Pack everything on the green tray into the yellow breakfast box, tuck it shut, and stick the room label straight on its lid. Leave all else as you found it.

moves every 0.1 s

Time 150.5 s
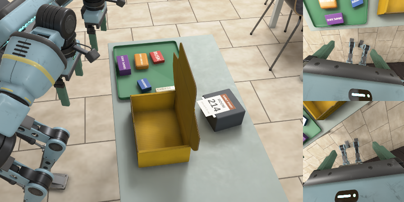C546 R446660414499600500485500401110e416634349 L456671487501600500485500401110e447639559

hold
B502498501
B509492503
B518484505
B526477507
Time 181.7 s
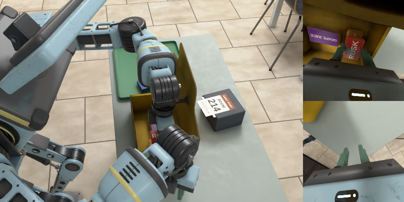C546 R515699354500600500593500463030e453662313 L510714412500600500513500401050e486664485

L500520500
L499507500500500500500
hold
hold
hold
L500478500e498485499
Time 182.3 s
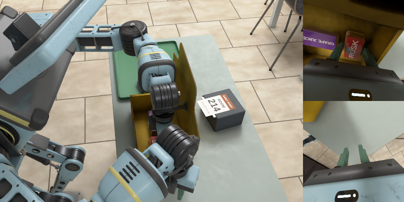C546 R515699354500600500593500463030e453662313 L510719412500600500514500401061e487667485

Re501501500 L500457502500501500500e496474499
L498452509500505500500e497475506
L496463520500509500500e498482517
L495479535500515500500e500492534
L494494546500521500497e500500547
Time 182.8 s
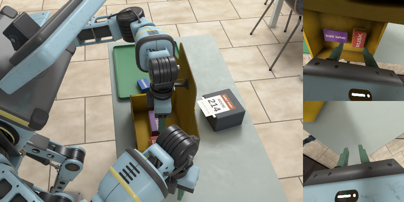C546 R515699354500600500593500463030e453663313 L509700420500600500501500400061e485657493

L494501551500523500500e499505549
L493501551500523501500e495506550
L493502550500523501500e492507549
L493502550500523500500e489507548
L493502551501523500500
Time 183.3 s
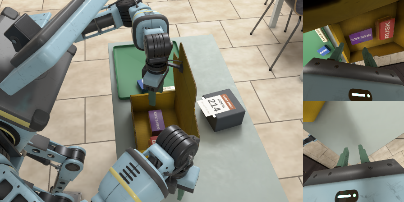C546 R515699354500600500593500463030e453663313 L505701445500600499462499407058e482660520

L491503551501524500500
L490505549500524501500
L489507549500523501500
L486510548500523500500e473509543
L484511547500524500500
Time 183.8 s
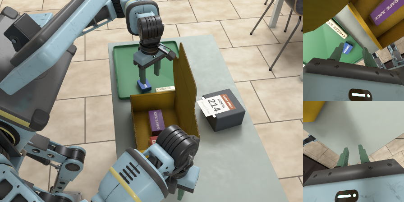C546 R515699354500600500593500463030e453663313 L499704474500600499423500436058e470666544

L482512546500524500500
L483513542501521500500
L489508526501513500500
hold
hold
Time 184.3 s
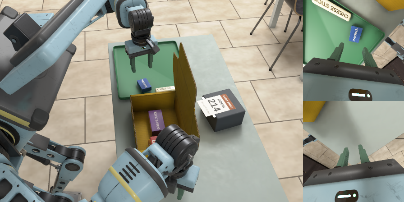C546 R514699354500600500593500463030e453663313 L492709491500600500408500461058e458671558

hold
L500500500500500500500
hold
L501503499500500500497
L504518491
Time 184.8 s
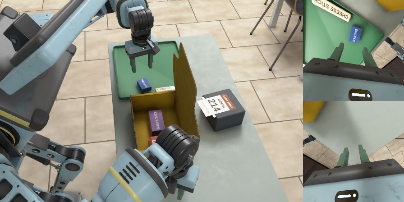C546 R514699354500600500593500463030e453663313 L492709491500600500408500461055e458671558

L506534483500499500500
L505540485e510513491
L503536492e503511498
L501522498
L500508500500500500497
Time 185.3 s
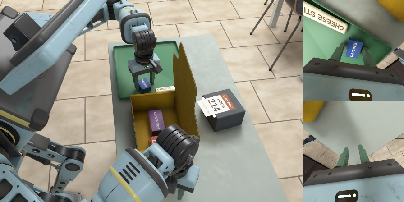C546 R515699354500600500593500463030e453663313 L494726485500600500408500461055e462677555

L500501500500500500497
L500500500500500500497
hold
L500499500500500500497
hold
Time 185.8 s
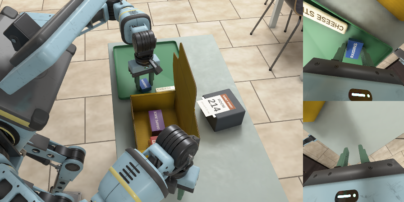C546 R515699354500600500593500463030e453663313 L494726485500600500408500461046e462677555

L500500500500500500497
hold
L500500500500500500497
hold
L500500500500500500497
hold
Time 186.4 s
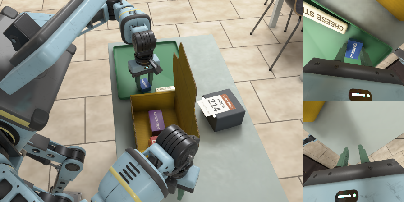C546 R515699354500600500593500463030e453663313 L494726485500600500408500461040e462677555

hold
hold
L501476497500498500500
L502454493500494500500
L504448482500487500500
L506455472500479500500e521476474
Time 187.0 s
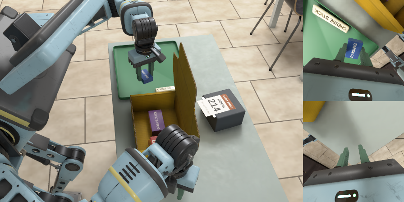C546 R514699354500600500593500463030e453663313 L495711482500600500413500451039e465671551

L508466465500475500500e523477468
L509478463500472501500e522480466
L509490462500471501500
L509498462500471500500
L509501462500472500500
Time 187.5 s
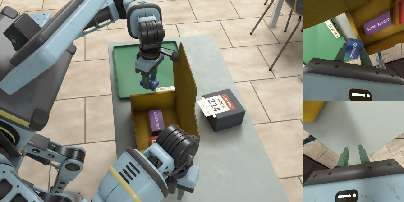C546 R515699354500600500593500463030e453663313 L500701460499600500453500412039e477662533

L509501462500472500500
L509500461500471499500
L509501462500471499500
L509501462500471500500
L509501465500474500500e506493467
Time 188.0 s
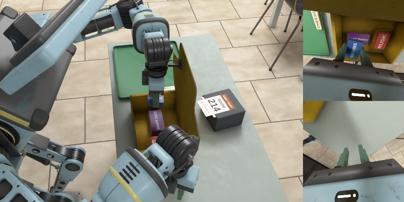C546 R515699354500600500593500463030e453663313 L505701439500600500504500400039e484659514

L505500477500483500500
hold
hold
hold
hold
hold
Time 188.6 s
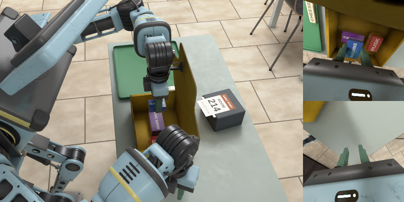C546 R515699354500600500593500463030e453663313 L506701435500600500514500401039e484658508

L500519502
L500537503
L500541502
L500533501500500500511
L499518500e500505503
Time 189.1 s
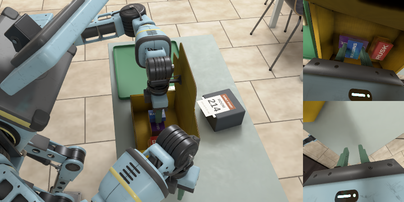C546 R515699354500600500593500463030e453663313 L506716436500600500514500401043e486666510

Le500500500
hold
L500501500
hold
hold
hold
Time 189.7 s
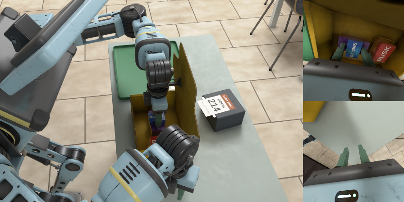C546 R515699354500600500593500463030e453663313 L506718436500600500514500401050e486666510

L500478500
L500458502499500500491
L499456512495500499500e493481518
L498468526490500498478e488491539
L498484538486499498500e482503558
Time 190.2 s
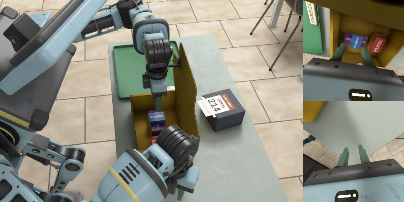C546 R514699354500600500593500463030e453663313 L506702441502600493514492401050e482660518

L498498544484499498466
L501505544483499498500
L503509543482499498479
L507514542482499497500
L511519540483499497494
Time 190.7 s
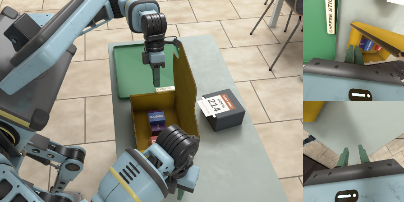C546 R515699354500600500593500463030e453663313 L507704465507592461514461409006e466672551

L515524539483499498500
L516524534485499498500
L511515520491499498500
L504505506
hold
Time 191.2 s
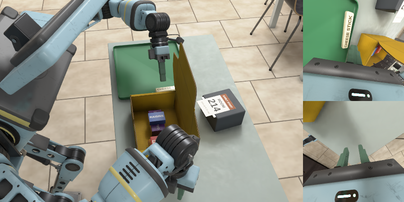C546 R515699354500600500593500463030e453663313 L512713479510582443514442420000e452681563

hold
hold
L509510495e508500494
L518519489e515502489
L517522488500499500500e514506489
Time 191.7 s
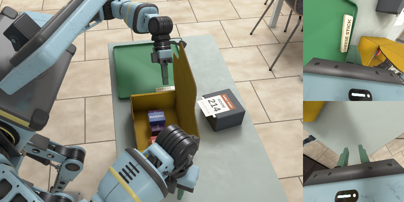C546 R514699354500600500593500463030e453663313 L516717476510582443514443419000e455681560

L511519492
L505513496500499500500
L501507501
L498503512
L496501524
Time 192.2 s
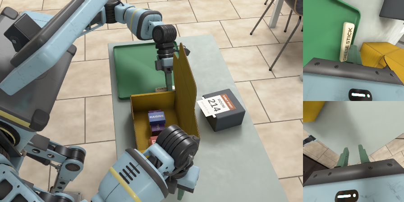C546 R515699354500600500593500463030e453663313 L518723476511582444515443419000e456683559

L494500530
L494498529501500500510
L495491518506500501509
L496483508511500502518
L497486504517501503500
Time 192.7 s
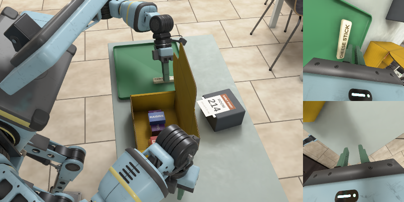C546 R514699354500600500593500463030e453663313 L516720488510586450516450415010e451681563

L496493505521500504519
L495496505522500505500e521485483
L495496505522500505519e521484482
L495495506523500504500
L495496506521500504500
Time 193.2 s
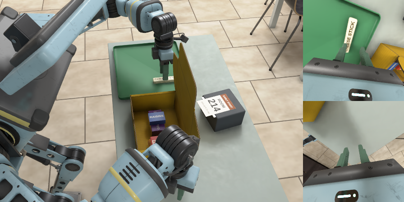C546 R514699354500600500593500463030e453663313 L513717491502599489518489402040e462674554

L497496503513500502500
L499499501
hold
hold
hold
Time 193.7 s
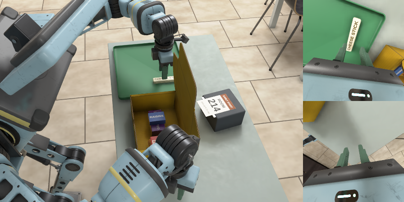C546 R515699354500600500593500463030e453663313 L513716491500600500519500402040e465672551

L508510505500503500497
L515519510500504500500
L512525509500503500500
L505524504
L501515501
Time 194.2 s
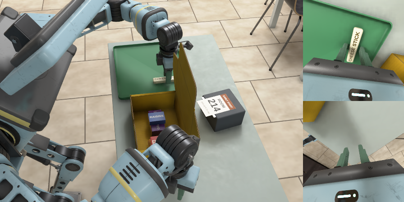C546 R515699354500600500593500463030e453663313 L517725495500600500514500401037e465676551

hold
hold
L500500500500500500497
hold
L500500500500500500497
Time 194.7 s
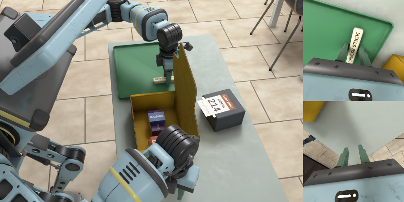C546 R515699354500600500593500463030e453663313 L517726495500600500514500401031e465677551

hold
L500500500500500500497
hold
L500500500500500500497
hold
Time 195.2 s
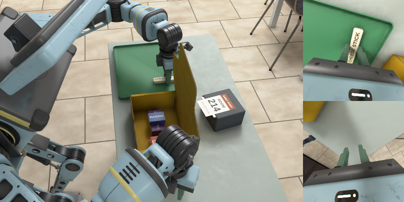C546 R515699354500600500593500463030e453663313 L517726494500600500514500401024e465677551

L500500500500500500497
hold
L500500500500500500497
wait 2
L498477499e501488498
L495455496e501480498
Re499498500 L488447490e502478496
L479454485e502480495
